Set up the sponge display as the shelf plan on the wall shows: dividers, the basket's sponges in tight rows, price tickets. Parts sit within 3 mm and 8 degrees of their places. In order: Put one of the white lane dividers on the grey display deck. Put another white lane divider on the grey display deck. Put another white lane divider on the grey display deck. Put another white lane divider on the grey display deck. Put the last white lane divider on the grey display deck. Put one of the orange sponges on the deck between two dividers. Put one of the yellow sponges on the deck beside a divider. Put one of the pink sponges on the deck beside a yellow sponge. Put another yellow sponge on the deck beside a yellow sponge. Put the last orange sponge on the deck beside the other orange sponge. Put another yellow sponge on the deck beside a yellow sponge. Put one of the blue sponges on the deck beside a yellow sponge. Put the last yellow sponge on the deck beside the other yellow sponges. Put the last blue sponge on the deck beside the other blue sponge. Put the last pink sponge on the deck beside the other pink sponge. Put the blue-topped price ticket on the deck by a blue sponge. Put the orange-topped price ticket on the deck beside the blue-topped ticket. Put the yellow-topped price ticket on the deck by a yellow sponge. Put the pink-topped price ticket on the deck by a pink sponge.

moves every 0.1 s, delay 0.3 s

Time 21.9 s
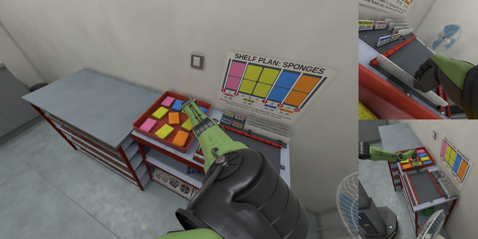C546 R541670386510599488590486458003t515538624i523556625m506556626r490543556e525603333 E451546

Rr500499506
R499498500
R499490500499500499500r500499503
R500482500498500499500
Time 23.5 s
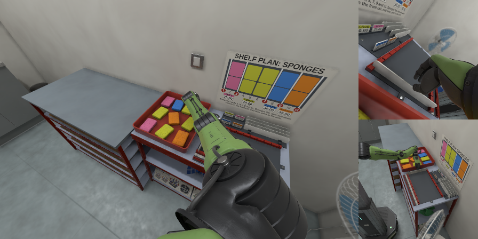C546 R541661387508598481589485457012t515533624i523560625m506561626r490540566e526599335 E451546

R499500501 B479500494
hold
hold
hold
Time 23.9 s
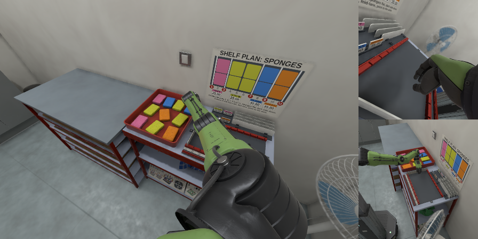C546 R540661387507598481589485457012t515533624i523560625m506561626r490540566e526599336 E451546

hold
hold
hold
hold
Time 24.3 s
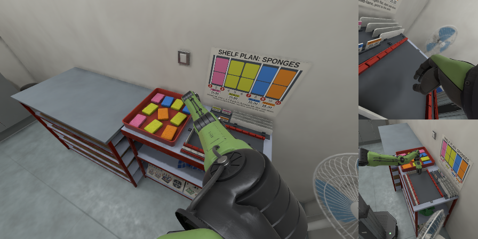C546 R541661386508598481589485457012t515533624i523560625m506561626r490540566e526598335 E451546

hold
hold
hold
R508499503501498499500
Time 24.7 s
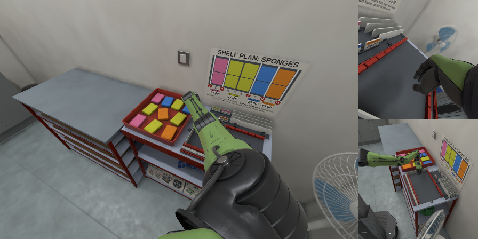C546 R541661387508598481589485457012t515533624i523560625m506561626r490540566e525599336 E451546

R516499508503495499500
R528497514505490497500
R536495518507487496500
R539494519507485495500
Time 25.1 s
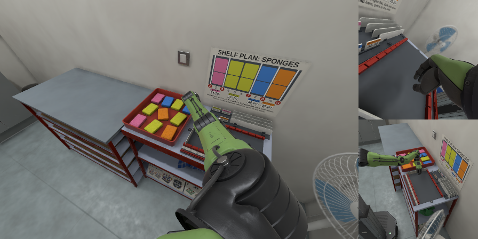C546 R542661387508598482589485458012t515533624i523560625m506561626r490540566e526599336 E451546

R537493518506484494500
R534493517506483493500
R532494517506483493500
R531495516506484493500
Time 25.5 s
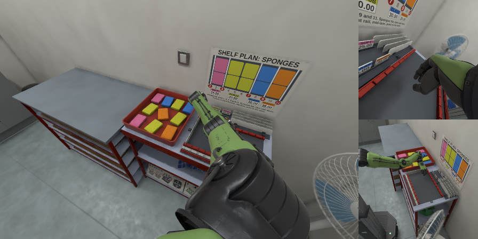C546 R556659394515599492595483472012t515533624i523560625m506561626r490540566e536601333 E451546

R531496514505484493500
R529497513505484492500
R528498512505483492500
R528499511504483492500
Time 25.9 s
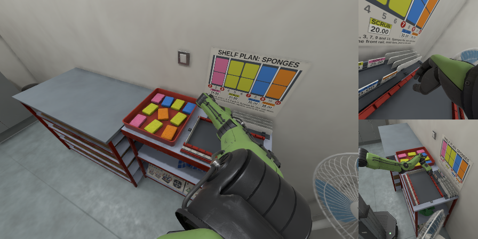C546 R570657402525597505597475494012t515533624i523560625m506561626r490540566e549601329 E451546

R528499509504484493500
R527499508504484493500
R527499507503483493500
R526500506502483494500
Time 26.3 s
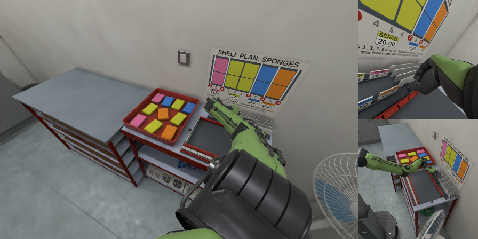C546 R583656407533593518592464515012t515533624i523560625m506561626r490540566e560599325 E451546

R525500505501482495500
R524500503500482495500
R523500501499482496500
R522501499497482497500
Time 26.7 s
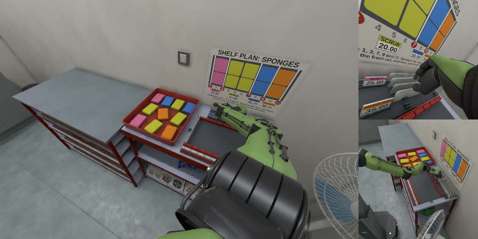C546 R594656411536588530582455535012t515533624i523560625m506561626r490540566e571595320 E451546

R521502497496482498500
R520504494494483500500
R519504492492484501500
R518504489491485501500
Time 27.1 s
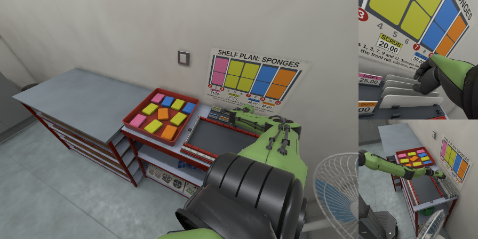C546 R603656412532587537569451553012t515533624i523560625m506561626r490540566e580586317 E451546

R517505487489486502500
R514508487490489503500
R512509488492492503500
R507509492495495502500
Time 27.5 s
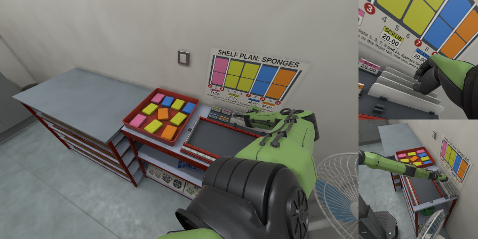C546 R611657409523590536554457573012t515533624i523560625m506561626r490540566e585576317 E451546

R503507496
R499505499
R499503499500500500500
hold
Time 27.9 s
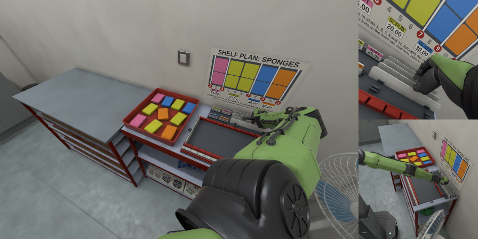C546 R616661404515595526543470585012t515533624i523560625m506561626r490540566e586575316 E451546

R500500500
hold
hold
R501503501501500501500
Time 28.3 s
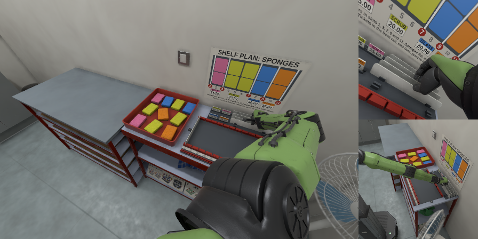C546 R617663403514596526542470586012t515533624i523560625m506561626r490540566e586577315 E451546

R501507502
R501512501
R500514501501499500500
R499513499
R498509498500500500500
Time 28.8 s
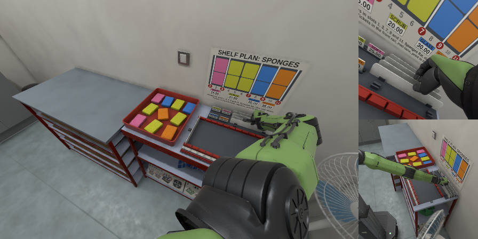C546 R617664404514595526542470586012t515533624i523560625m506561626r490540566e585580314 E451546

R498506498
R499504498
hold
R499499500500500500500
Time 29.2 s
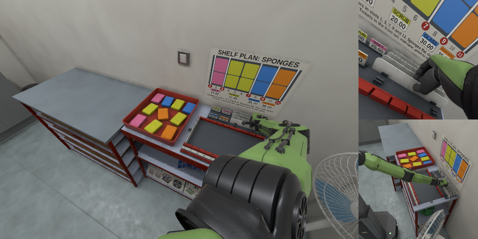C546 R617669403513595527542470586012t515533624i523560625m506561626r490540566e583588313 E451546

Rt500503500i500496500m500495499
Rt500504500i500495500
R500500499i500495500m500495500
Rt500504500i500495500m500496500
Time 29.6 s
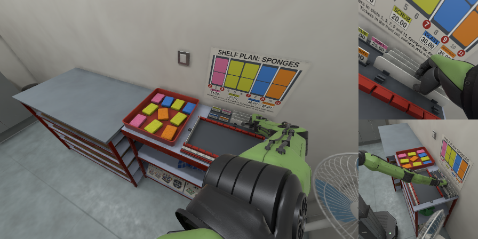C546 R616670403513595527542470586012t515533624i523560625m506561626r490540566e582589313 E451546

Rt500503500i500495500m500496500
Rt500504500i500495500m500495500
Rt500502499i500498499m500499499
Rt501507498i499496498m500497498r500500498
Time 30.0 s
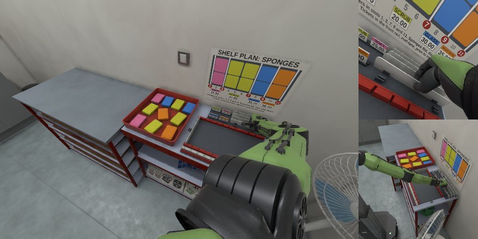C546 R616670403513595527542470586003t515537624i524555626m506555625r490540566e583588313 E451546

Rt501513495i498494497m500495496r500500497
Ri498493497m499494497
Rt501513495i498492497m499493497r500500497
R500496500r500500497
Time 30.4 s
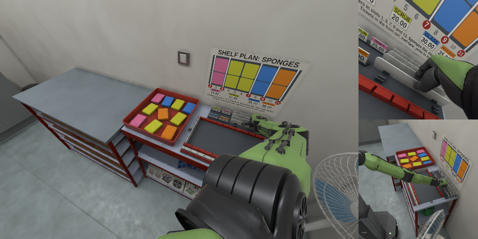C546 R616670403513595527542470586000t515539624i524553626m506554625r490540566e583588313 E451546

R500492500
R500485499r500500497
R500481497499501500500
R499479496498501500500
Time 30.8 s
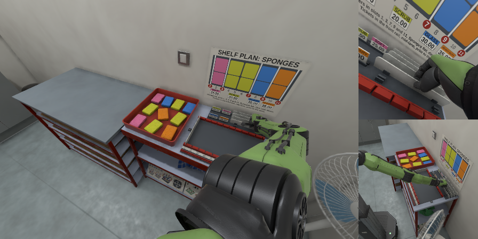C546 R616670403513595527542470586000t515540624i524553626m506553625r490540562e583588313 E451546

R497480496497501500500r500501498
R496484496498503498500
R495490496501505496500
R495493496505506493500r500501499
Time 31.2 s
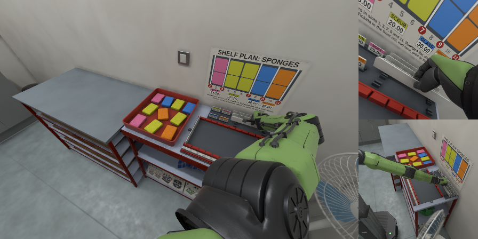C546 R616664402514596526543471586000t515539624i524552625m506553625r490540559e586576315 E451546

R496492496508506491500
R498493495507505492500
R499495496505504494500
R500497498503502497500
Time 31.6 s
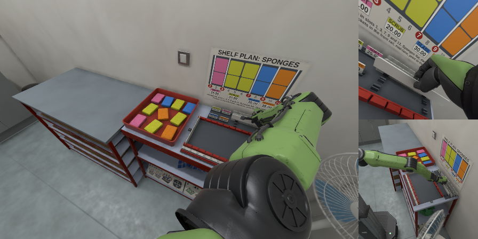C546 R615658401520594526546468582000t515539624i524552625m506553625r490542557e584565321 E451546

R500499499
hold
hold
B503500502
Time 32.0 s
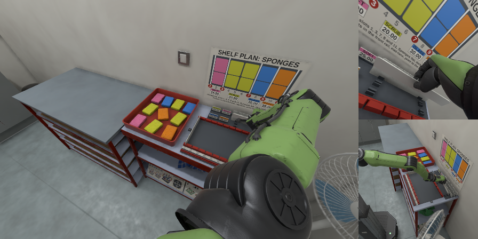C546 R615656400530590532548457577000t515539624i524552625m506553625r490542556e583564322 E451546

B510500507
B516500511
B514500511
hold
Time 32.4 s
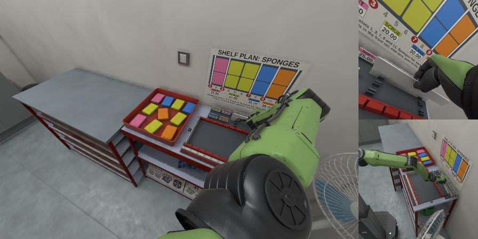C546 R614656400530590532548457577000t515539624i524552625m506553625r490542556e583564323 E451546

hold
hold
hold
hold
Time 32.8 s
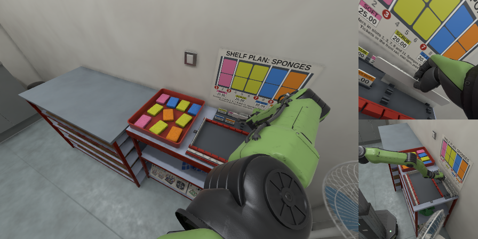C546 R615656400531590531547457577000t515539624i524552625m506553625r490542556e585564321 E451546

hold
hold
hold
hold
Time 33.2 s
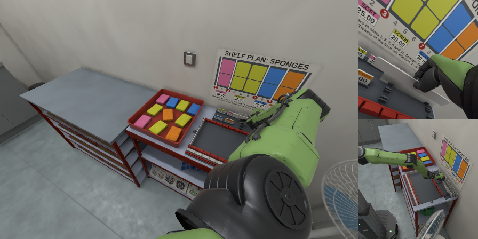C546 R614656400530590532548457577000t515539624i524552625m506553625r490542556e583564323 E451546

hold
R497498502503502499500
R495496504506504498500
R491494505509508498500
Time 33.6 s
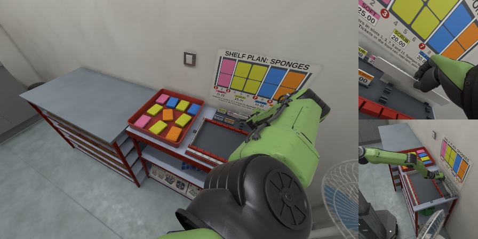C546 R614656400530590532548457577000t515539624i524552625m506553625r490542556e583564323 E451546

R487493506510512497500
R483494506509516498500
R481495505507517499500
R480495504505518500500
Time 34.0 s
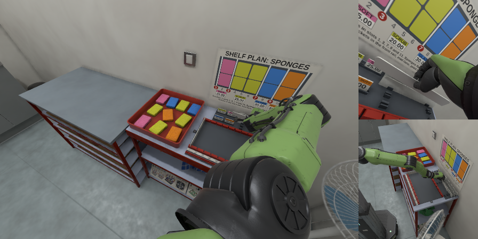C546 R614655401533588535550452572000t515539624i524552625m506553625r490542556e585568320 E451546

R480494503504519502500
R480495501502519503500
R480495500501518504500
R479496499500518505500
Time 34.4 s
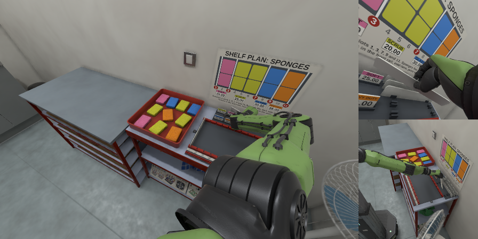C546 R607653404544582536563443553000t515539624i524552625m506553625r490542556e582583317 E451546

R479497498499518507500
R478498496498518507500
R478498495498517508500
R477499495498517508500
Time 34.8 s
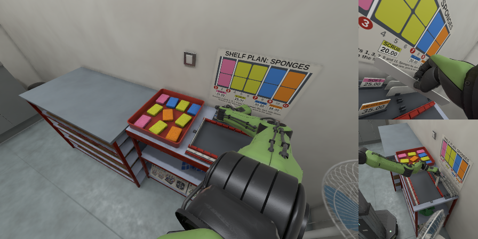C546 R598651404548584525578446532000t515539624i524552625m506553625r490542556e573593320 E451546

R475500494498517509500t503513496i498492497r500501499
R474500493497516509500
R473501492497516509500
R473501491497516509500
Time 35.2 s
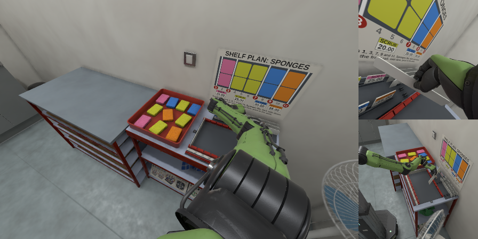C546 R588650402542590510590458509000t515539624i524552625m506553625r490542556e562598325 E451546

R472502491496517509500
R471503490496517509500
R469504489495516509500
R467504487494516509500
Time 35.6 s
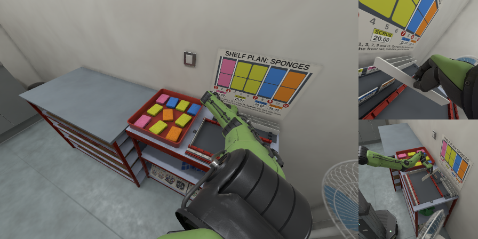C546 R576651398530595497595470488000t515539624i524552625m506553625r490543556e551598330 E451546

R467504486494516508500
R467506485495514506500
R469509486497511503500
R477515489501506497500
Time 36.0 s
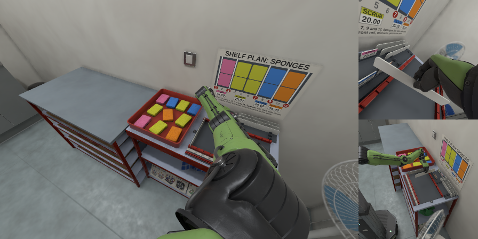C546 R562653393515598485593481467000t515539624i524552625m506553625r490543555e538596336 E451546

R485520491506501493500
R493519493507498493500
R497512496505498496500
R499507498503499498500
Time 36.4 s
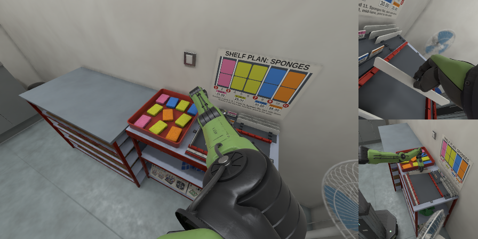C546 R550657388508598480587483453000t515539624i524552625m506553625r490543555e529595338 E451546

R499503499502500499500
R500501499501500499500
R500500500
R500500500
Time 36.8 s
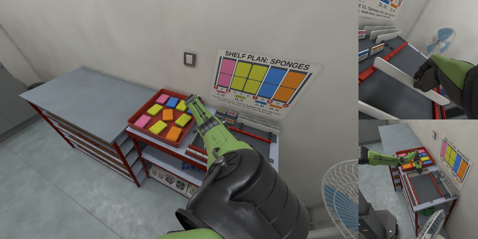C546 R548663386516598488586480454000t515539624i524552625m506553625r490543555e530602334 E451546

hold
Rt502514495m500494497
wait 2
R500501500501499500500
R500503500
R500505500
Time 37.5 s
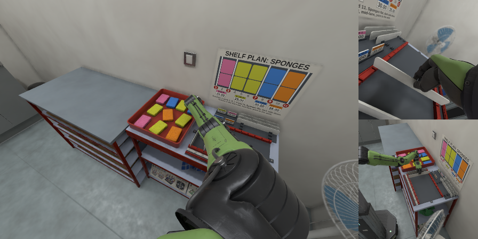C546 R548663386517598488586480454000t515539624i524552625m507553625r490543555e530602333 E451546

R500505500501500500500
R500504500
R500503499
R500504500
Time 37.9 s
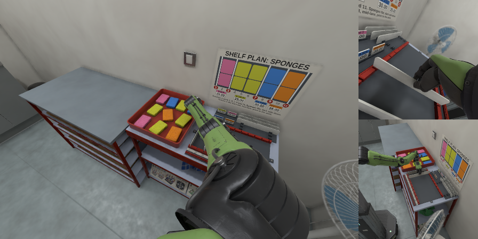C546 R548665386517598489587480454000t515539624i524552625m507553625r490543555e530603333 E451546

R500505500500500501500e498500500
R500504500e498497500
R500502500e498495500
hold
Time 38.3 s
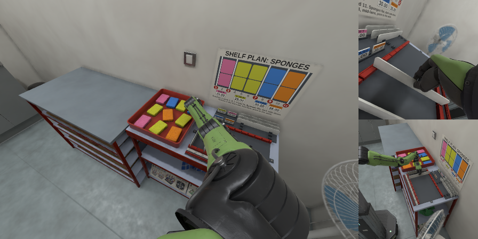C546 R548666386517598490587481454000t515539624i524552625m507553625r490543555e530604332 E451546

hold
hold
R499503500
R499505499501500500500
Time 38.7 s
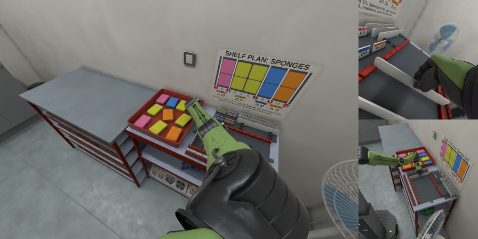C546 R548668386516598490587481454000t515539624i524552625m507553625r490543555e529603333 E451546

R499506499
R500506499t501511496i498494498m499496498
R500504499500500501500t500503499i499498499m500499499
Rt500499500i500501500m500501500
Rt500497500i500502500m500502500
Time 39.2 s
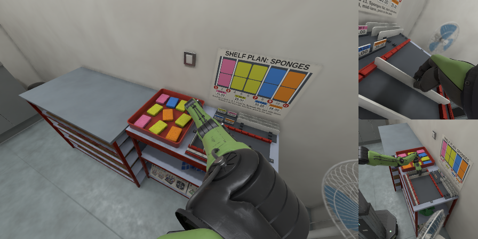C546 R548669386516598491587482454000t516539624i524552626m507553625r490543555e529603332 E451546

Rt500496500i500503500m500503500
Rt500496500i500504500m500504500
R500500500t500496500i500506500m500505500r500498504
Rr500497506
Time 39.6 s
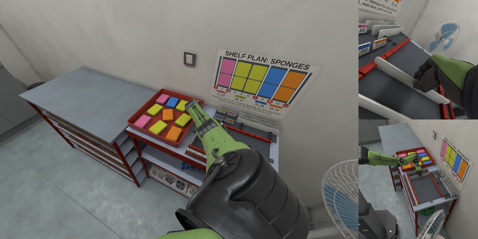C546 R548670386515598491587482454002t516538624i524554626m507555625r490543555e528603333 E451546

Rr500497507
Rr500499506
R500498500r500500504
R500490500499500499500r500500503
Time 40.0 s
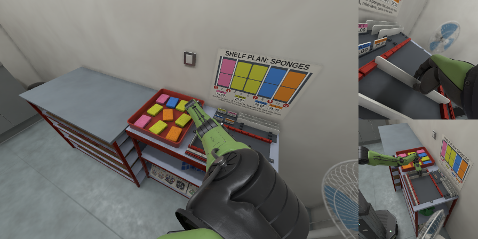C546 R548670386515598491587483454012t515533624i524560626m507560625r490541559e528603333 E451546

R500481500498500498500
R500478500496501500500r500500501
R500481501495502502500
R500489501496501502500
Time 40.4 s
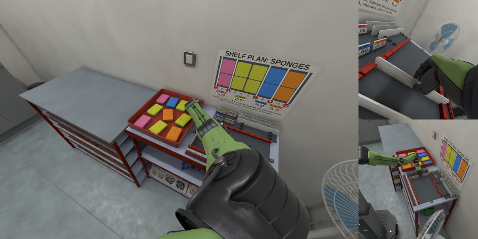C546 R548670386515598491587482454013t515533624i524561626m507560625r490540565e529603333 E451546

hold
hold
hold
hold
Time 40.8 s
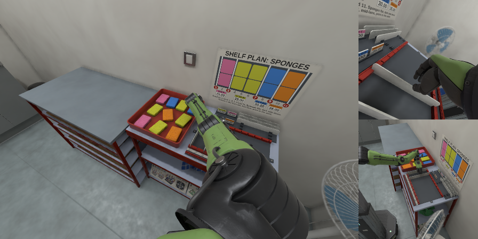C546 R548662386515598485586480454013t515533624i524561626m507560625r490540566e529600335 E451546

hold
R500502499
R500506499e500505500
R500506500e500506500
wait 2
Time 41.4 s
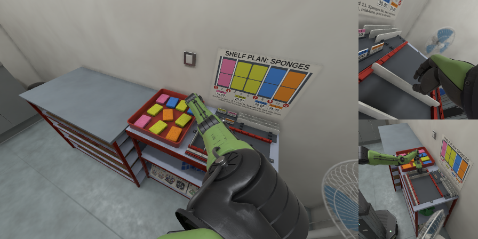C546 R548662386514598485587480454013t515533624i524561626m507560625r490540566e530600334 E451546

hold
hold
R507498503501498499500
R516496507502496499500
R529493513504492498500
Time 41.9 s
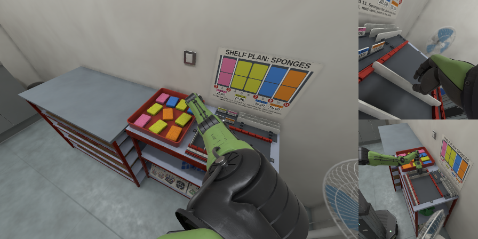C546 R548662386514598485587480454013t515533624i524561626m507560625r490540566e529600335 E451546

R539491518505488496500
R544488520505485495500
R543488520505484494500
R542489520505484493500
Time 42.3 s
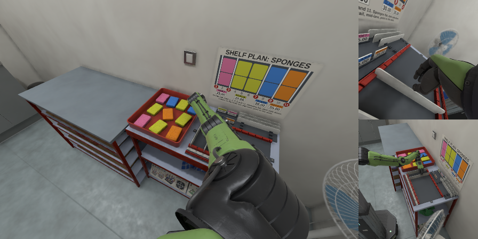C546 R555660389517598488589480459013t515533624i524561626m507560625r490540566e534600334 E451546

R540491519505484493500
R539492519504483493500
R537495517504483493500
R535497515504483492500
